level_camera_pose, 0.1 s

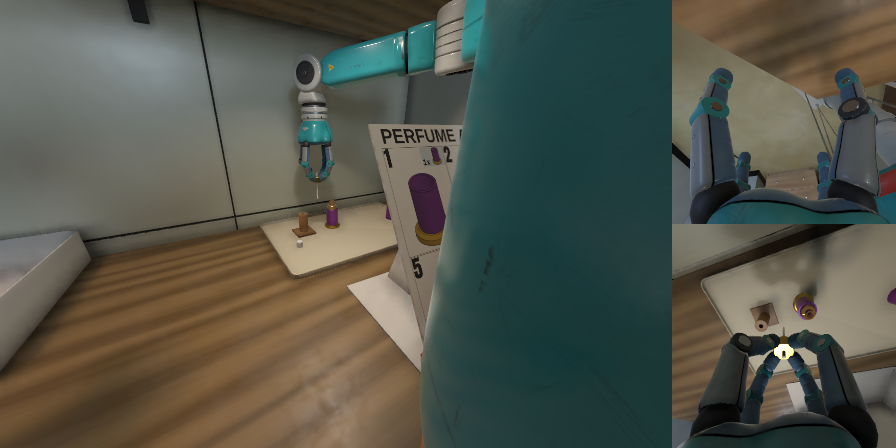R -48 108 568, 1 100 0, 85 -1 -52, 17, tips 0 -15 122, 15 0 122, 0 15 123, -15 0 122. L -276 94 -52, 0 100 0, 51 0 86, 126, tips 0 73 123, 73 0 123, 0 -73 123, -73 0 123. Base. Head -60 23. Camera 259, 0 39 92, 100 0 0
R488527392501600500585499448017t500500500i500500500m500500500r500500500 L431524237500600500551500586126t500500500i500500500m500500500r500500500 B500500500 E500500

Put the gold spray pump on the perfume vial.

R491527394501600500600499491002t500516491i478500486m499477486r523500486
